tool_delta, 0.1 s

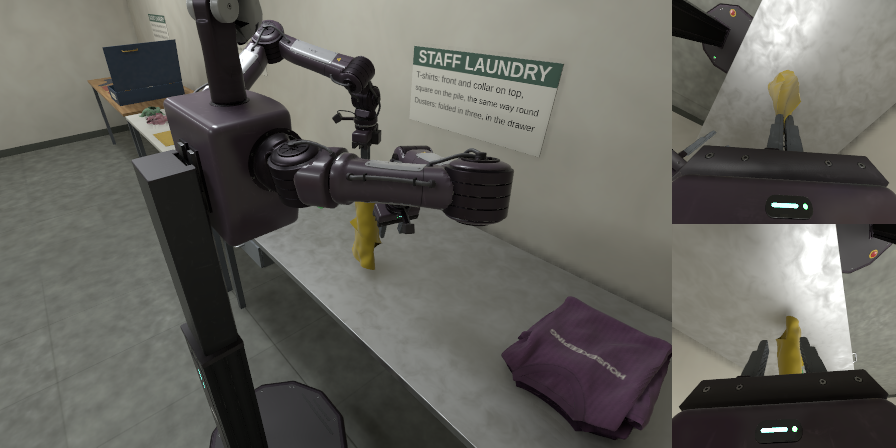R 133 599 897, -5 91 41, -97 6 -25, 44. L 74 488 1104, 0 100 0, 39 0 92, 2. Base. Camera 1693, -2 54 84, 100 4 0

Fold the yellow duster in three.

R500510503503491512500 L494504500500500489502 B500500500
